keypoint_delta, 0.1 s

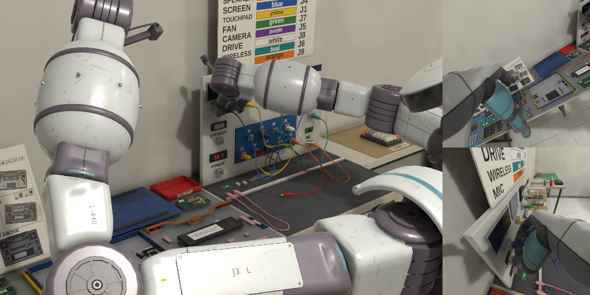R 22 639 1859, -36 82 45, 79 1 62, 3, tips 20 42 132, 29 75 136, 9 56 78. L -240 404 1095, 0 100 0, 63 0 -78, 119, tips 21 14 152, 30 -130 154, 6 -130 154. Base. Camera 887, 1 38 93, 100 -1 0

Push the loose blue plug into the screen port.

R500502508493499493486502487t506517493i502481489m500500500 L499501502500500499500500499 B500500500
